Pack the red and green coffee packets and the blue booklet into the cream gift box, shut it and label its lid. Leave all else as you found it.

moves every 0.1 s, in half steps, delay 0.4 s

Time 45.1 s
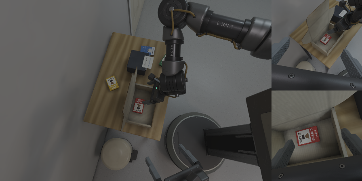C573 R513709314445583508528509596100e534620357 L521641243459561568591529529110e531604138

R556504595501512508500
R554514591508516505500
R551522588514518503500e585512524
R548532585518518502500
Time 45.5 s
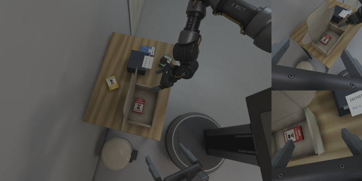C573 R524710330441580504532519593100e565626388 L521641243459561568591529529110e531604138

R543538584520518501500
R541544583522520501500e528562488
R534552577520518501500
R524558566516516503500
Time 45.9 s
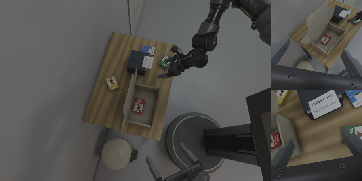C573 R536713348439578516541514590100e592628400 L521641243459561568591529529110e531604138

R509550548510512505500
R501536527506508504500
R498518511503504501500
hold
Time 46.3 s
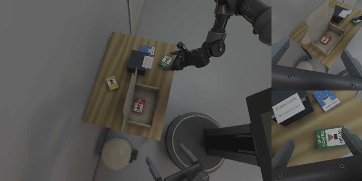C573 R544722364442575533552502585100e599638398 L521641244459561568591529529110e531604138

hold
hold
R500502500
R497512503
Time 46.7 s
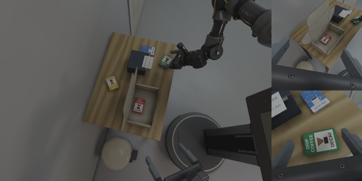C573 R544729370443572539556500583100e599643396 L521641243459561568591529529110e531604138

R494524506
R490534508
R491538510502500499500
R492532507
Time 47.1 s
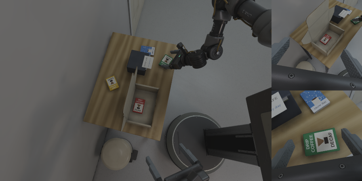C573 R544729370443572539556500583100e598643396 L521641243459561568591529529110e531604138

R493522505
R496510501
hold
hold
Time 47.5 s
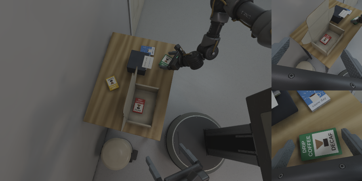C573 R543736372443572540556499583100e597644395 L521641243459561568591529529110e531604138

R500500500500500500497
R500500500500500500496
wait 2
R502500499500500500497
hold
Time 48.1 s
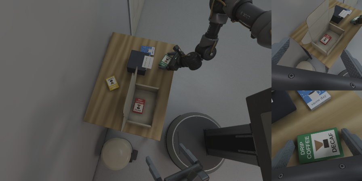C573 R542738372443572540556499583100e597645395 L521641243459561568591529529110e531604138

R500500500500500500497
hold
R500498500500500500497
hold
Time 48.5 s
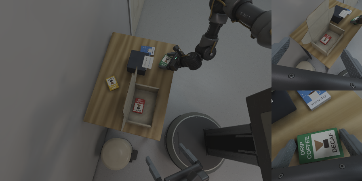C573 R542738372443572539556499583093e597645395 L521641243459561568591529529110e531604138

R500500500500500500497
hold
R500500500500500500497
hold
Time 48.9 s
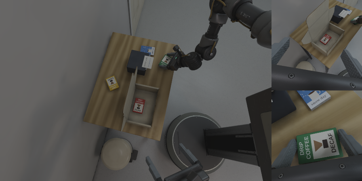C573 R542738372443572539556499583087e597645395 L521641243459561568591529529110e531604138

hold
hold
hold
Re519510499
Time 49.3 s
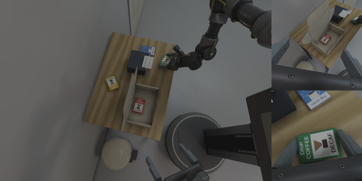C573 R542738372443572539556499583083e597645395 L521641243459561568591529529110e531604138

Re533516498
Re540518498
Re537516497
Re537516497
Re537518495
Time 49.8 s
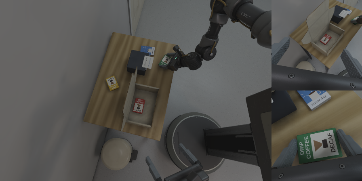C573 R542738372443572539556499583083e598646395 L521641243459561568591529529110e531604138

Re538520493
Re540520492
Re539520490
Re540522488
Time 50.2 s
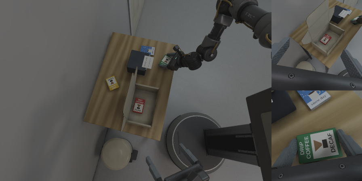C573 R542738372443572539556499583083e606649395 L521641243459561568591529529110e531604138

Re542524487
Re545526484
Re546528481
R500494500e537518484
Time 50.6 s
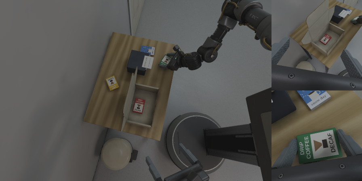C573 R542738372443572539556499583083e614653393 L521641243459561568591529529110e531604138

R500484500
R496464495501498502500
R491442488500496500500
R483424476498492501500
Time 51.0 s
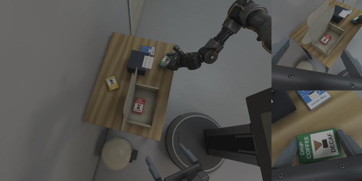C573 R542738372443572539556499583083e622658390 L521641243459561568591529529110e531604138

R472414463498490501500
R461418446498488501500
R456426433496486501500
R454436421496486501500
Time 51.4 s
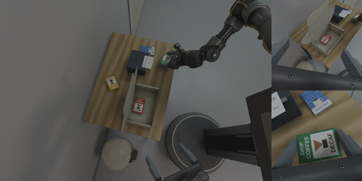C573 R541729370442572538555499584083e624656391 L521641243459561568591529529110e531604138

R453444413496486501500e457534482
R457460411496486501500e455542476
R464472417498488501500e457544471
R469482420500490500500e460556459
